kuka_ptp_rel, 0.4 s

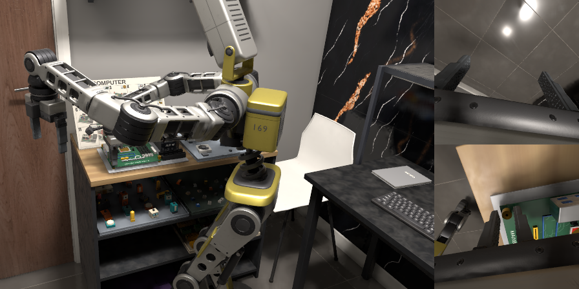R joints 80 7 -100 64 86 -76 -167, 507 -11 47, 0 0 -100, 71 -71 0, 23. L joints 122 68 -102 81 -81 109 -98, 432 444 332, 0 0 -100, -92 38 0, 110. Torso joints 407. Base. Camera -227 1270 798, 22 -88 -41, -96 -27 7

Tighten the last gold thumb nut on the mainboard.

R: PTP_REL {A1 -0.04, A2 0.02, A3 0.02, A4 0.00, A5 -0.01, A6 -0.03, A7 0.26}
R: GRIP(17.9)
